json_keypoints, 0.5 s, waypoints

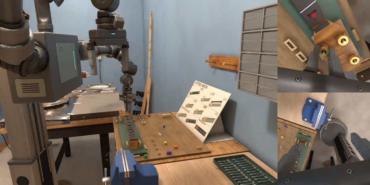R 381 -280 1342, 0 0 -100, -70 -72 0, 110. L 356 368 982, 0 0 -100, -83 56 0, 19. Base. Camera 502 -921 1417, -5 97 -23, 100 4 -4
{"right": {"points": [381.0, -279.7, 1462.5, 426.2, -233.1, 1342.4, 335.4, -326.2, 1342.6]}, "left": {"points": [355.7, 367.9, 1101.6, 340.3, 378.4, 981.5, 372.2, 356.8, 981.7]}, "base": [0.0, 0.0, 0.000]}

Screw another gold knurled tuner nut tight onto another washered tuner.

{"right": {"points": [381.4, -279.8, 1462.3, 426.6, -233.2, 1342.2, 335.8, -326.3, 1342.4]}, "left": {"points": [356.1, 367.3, 1100.5, 337.8, 386.6, 980.4, 375.1, 348.2, 980.5]}, "base": [0.1, 0.0, 0.000]}
